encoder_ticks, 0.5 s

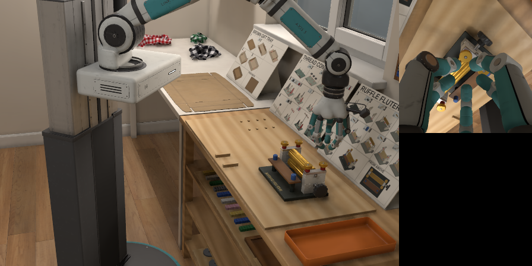R joints -11 52 77 0 50 167, 692 127 191, 1 0 -100, -91 -42 -1, 32, tips 0 -24 146, 22 -8 146, 15 18 146, -13 20 147, -22 -8 146. Torso joints 767. Base. Camera 839 -1254 792, -35 85 -40, 92 39 3
1919,2642,2925,2046,2620,3946,32,0,-24,146,22,-8,146,15,18,146,-13,20,147,-22,-8,146,767,0,0,2048

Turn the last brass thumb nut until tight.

1919,2580,2923,2047,2686,3946,31,0,-24,146,23,-8,146,14,18,146,-13,20,147,-22,-8,147,766,0,0,2048
